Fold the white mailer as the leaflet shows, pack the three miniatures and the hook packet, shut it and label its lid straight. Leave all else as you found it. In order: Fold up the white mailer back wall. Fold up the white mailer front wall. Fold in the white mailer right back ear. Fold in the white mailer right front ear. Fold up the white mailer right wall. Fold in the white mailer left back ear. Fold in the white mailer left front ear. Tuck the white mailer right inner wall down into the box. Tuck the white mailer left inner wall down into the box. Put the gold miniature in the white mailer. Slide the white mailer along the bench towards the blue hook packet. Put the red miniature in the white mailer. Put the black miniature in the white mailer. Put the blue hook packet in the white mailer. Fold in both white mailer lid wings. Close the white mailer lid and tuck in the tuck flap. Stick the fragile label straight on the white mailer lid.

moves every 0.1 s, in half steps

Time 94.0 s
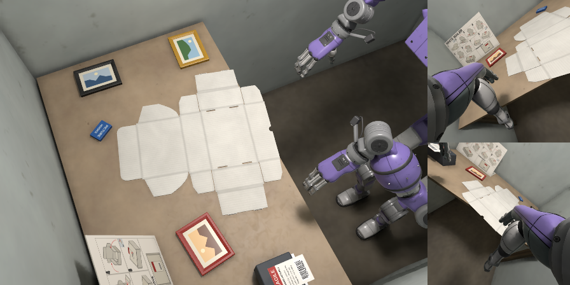C564 R587773457500600500410500456096t515488623i521606624m504606625r487607622e646669501 L585783364500600500590500544096t515512623i521394624m504394625r487393622e657778338

hold
B501499500
B503496500
B506492499
B509487499
B512483499
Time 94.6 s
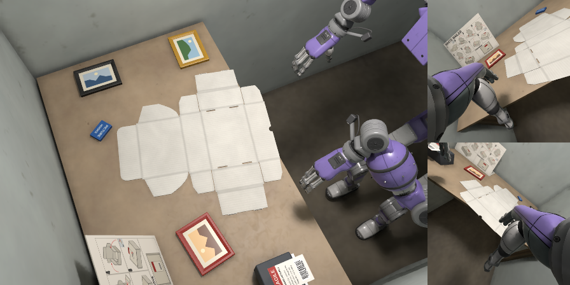C564 R584773459500600500410500456096t515488623i521606624m504606625r487607622e642669503 L581783365500600500590500544096t515512623i521394624m504394625r487393622e653778340

B514480499
B517477498
B519474498
B521471498
B523468497
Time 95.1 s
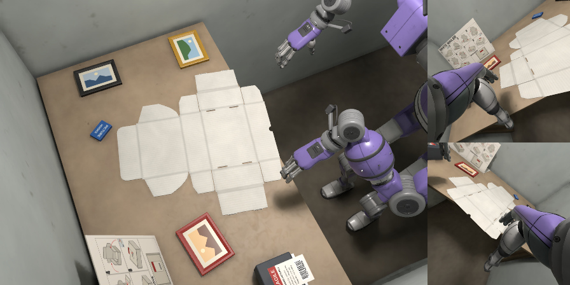C564 R572773466500600500410500457096t515488623i521606624m504606625r487607622e629669511 L568783373500600500590500543096t515512623i521394624m504394625r487393622e638778348

B524466497
B525465497
B526463497
B527462497
B527462498
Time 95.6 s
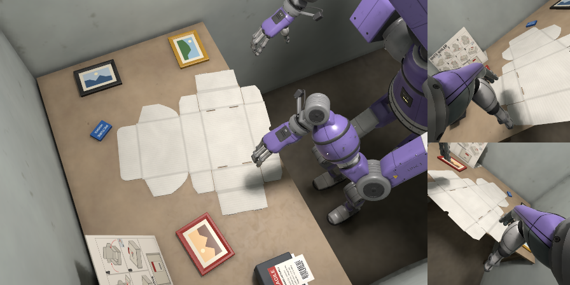C564 R549773481500600500409500458096t515488623i521606624m504606625r487607622e608669524 L545783387500600500591500542096t515512623i521394624m504394625r487393622e616778360

B527463498
B527463497
B526465497
B524466497
B523468498
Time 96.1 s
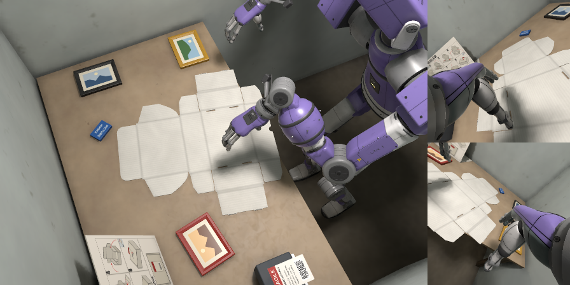C564 R528773494500600500409500459096t515488623i521606624m504606625r487607622e588669536 L522784401500600500591500541096t515512623i521394624m504394625r487393622e594778373

B521470498
B520472498
B518476498
B516479498
B513482498
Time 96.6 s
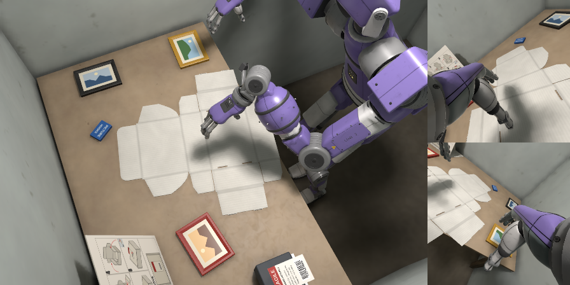C564 R514773503500600500409500459096t515488623i521606624m504606625r487607622e573669546 L508783410500600500591500541096t515512623i521394624m504394625r487393622e578778382

B509486499
B507490500
B504494500
hold
hold
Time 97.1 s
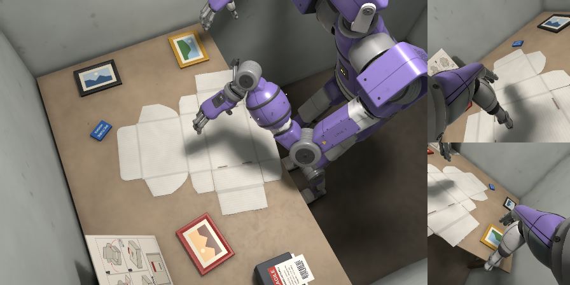C564 R508773507500600500409500460096t515488623i521606624m504606625r487607622e568669549 L501784414500600500591500541096t515512623i521394624m504394625r487393622e573778385

hold
hold
hold
hold
R497502498
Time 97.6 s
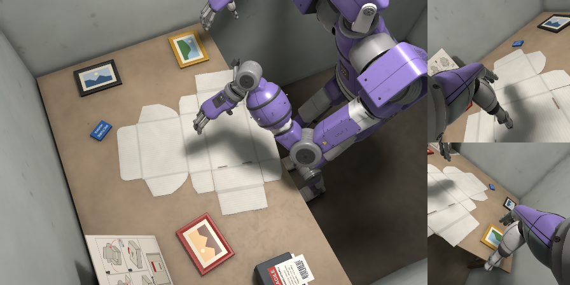C564 R508773507500600500409500460096t515488623i521606624m504606625r487607622e568669549 L502783414500600500591500541096t515512623i521394624m504394625r487393622e573778385

R492504494500500503500
R486508489501500506500
R479512484501500506500
R471514479500502507500e475546527
R467516473498502509500e473562533
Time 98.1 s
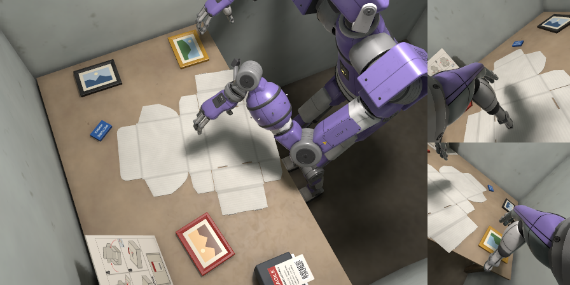C564 R504775504496600500408497460096t515488623i521606624m504606625r487607622e564676553 L502783414500600500591500541096t515512623i521394624m504394625r487393622e573778385

R465518467500502510500e466572532
R464518461500504510500e461580529
R464516458501506508500e461590523
R465516457500508507500e460600517
R470516453499510504500e457606511
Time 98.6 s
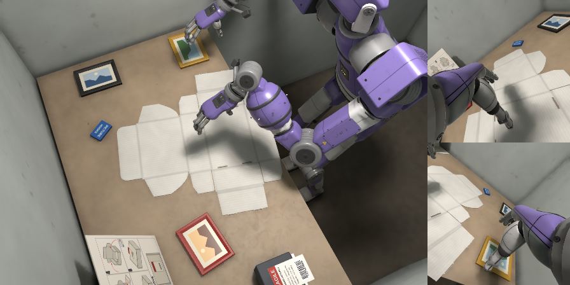C564 R493780493488599501407489465096t515488623i521606624m504606625r487607622e553699560 L502784413500600500591500541096t515512623i521394624m504394625r487393622e573778385

R476512452500512503500e457610501
R481512451500512500500
R486510452500510497500
R493510455499510494500
R501508458499510492500e474600468
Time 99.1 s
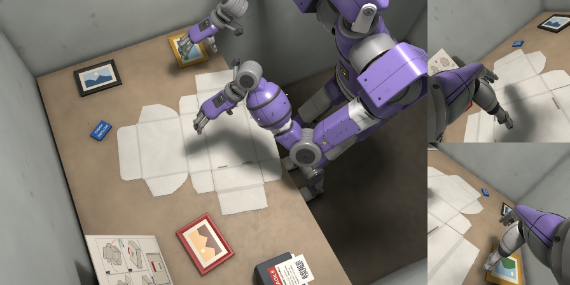C564 R488783480490599501404491475096t515488623i521606624m504606625r487607622e543729557 L502783414500600500591500541096t515512623i521394624m504394625r487393622e573778385

R507506460501508488500e475598459
R512508464502506487500e479586457
R512504467500506487500e484572458
R516504472500504487500e488564459
R515504476501502488500e490552463
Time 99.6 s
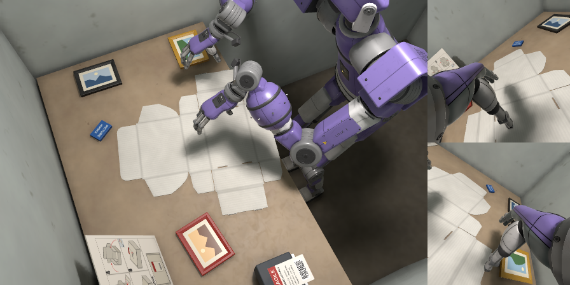C564 R492785471502600501402502481096t515488623i521606624m504606625r487607622e538751546 L502784414500600500591500541096t515512623i521394624m504394625r487393622e573778385

R513502482500502490500e493540470
R510500487500500493500e495528476
R506502492501500496500e496518485
R502500497500500497500e499506492
hold
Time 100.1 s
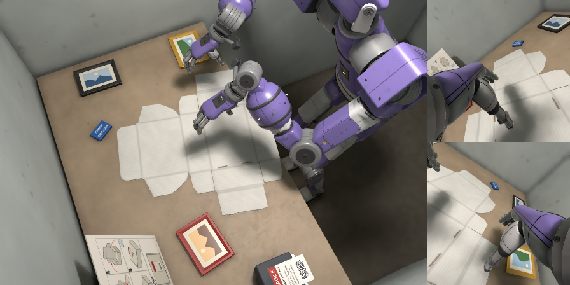C564 R494785467509600502402509481096t515488623i521606624m504606625r487607622e536758540 L502783414500600500591500541096t515512623i521394624m504394625r487393622e573778385

hold
hold
R510544503 L511510461501506498500e515494446
R516588505 L524520423501510496500e536486397
R507602500 L530524410501510496500e550490403
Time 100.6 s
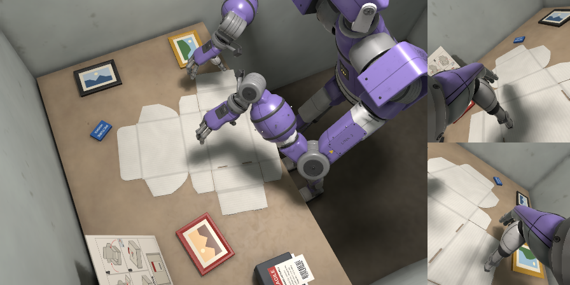C564 R496798468509600502402509481096t515488623i521606624m504606625r487607622e540760542 L505786403502600500593499536096t515512623i521394624m504394625r487393622e577777374

R494596498 L530526410502512497500e559500424
R493562500 L528526411504512495500e562502437
L527524410502512494500
L527524410501512496500
L528526411501510496500
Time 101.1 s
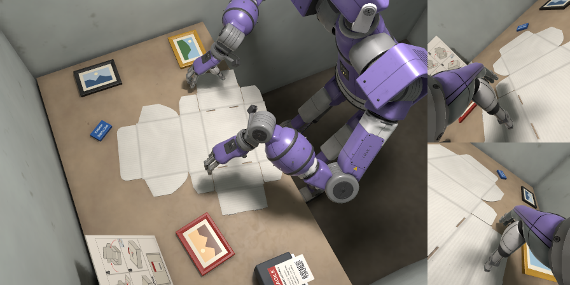C564 R495808468509600501402509481096t515488623i521606624m504606625r487607622e544764542 L513793378506600501597494525096t515512623i521394624m504394625r487393622e593776356

L527530410501510496500
L521538418502510497500
L507558443501508498500
L494572468
L492550487
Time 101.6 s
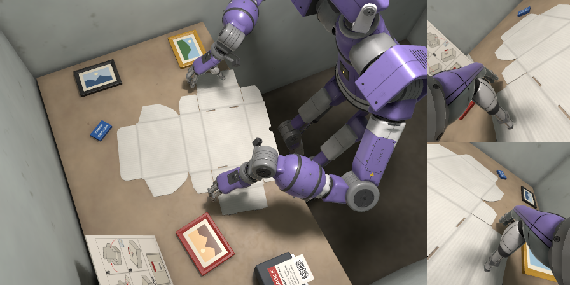C564 R495808468509600501402509481096t515488623i521606624m504606625r487607622e544764542 L515806363508600502598492518096t515512623i521394624m504394625r487393622e606775350

L498518499500500500500
hold
hold
R500502500
R500504500e501496498 L500502500e500492500
Re507490498 Le503482502
